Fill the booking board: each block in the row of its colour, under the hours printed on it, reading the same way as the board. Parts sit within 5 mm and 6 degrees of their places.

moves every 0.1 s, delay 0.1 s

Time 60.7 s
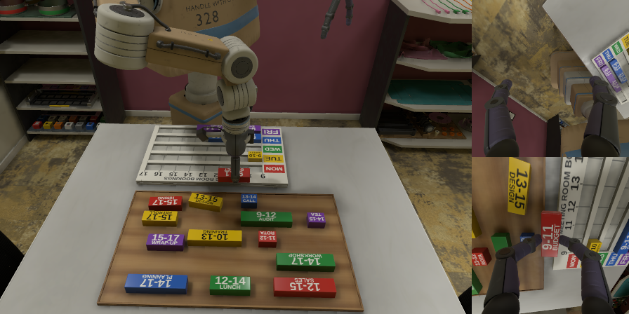C538 R501645424500599512501488599024t500479646i500520646e455553404 L573590520500600500435500424126t500575646i500426647e577510574

R515503534503500499500
R511501525
R506500514
hold
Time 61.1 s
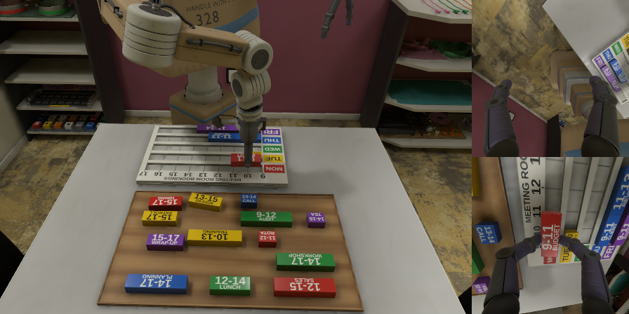C538 R507646437500599515501485599024t500479646i500520646e462555408 L573590520500600500435500424126t500575646i500426647e577510574

hold
hold
hold
hold
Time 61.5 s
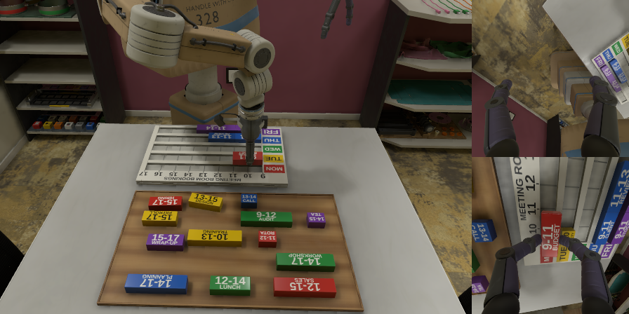C538 R507646438500599515501485599024t500479646i500520646e462555408 L573590520500600500435500424126t500575646i500426647e577510574

R498499499
R498499498
hold
hold
hold
